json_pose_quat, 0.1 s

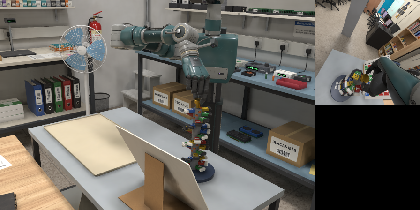R 573 5 1132, 0 0 -100, 85 52 0, 17, tips 15 25 124, 15 70 125, 7 44 69, -10 42 62, -22 41 56. Base. Camera 1581 106 1457, -92 -22 -33, -24 97 2
{"arm": {"position": [0.573, 0.005, 1.132], "rotation": [0.002, 0.488, 0.873, 0.001], "gripper": 0.017, "thumb": [0.015, 0.025, 0.124], "index": [0.015, 0.070, 0.125], "middle": [0.007, 0.044, 0.069], "ring": [-0.010, 0.042, 0.062], "little": [-0.022, 0.041, 0.056]}, "base": [0.000, 0.000, 0.000]}

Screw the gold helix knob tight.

{"arm": {"gripper": 0.016, "thumb": [0.003, 0.027, 0.124], "index": [0.026, 0.068, 0.125], "middle": [0.007, 0.044, 0.068], "ring": [-0.010, 0.042, 0.061], "little": [-0.021, 0.041, 0.055]}}
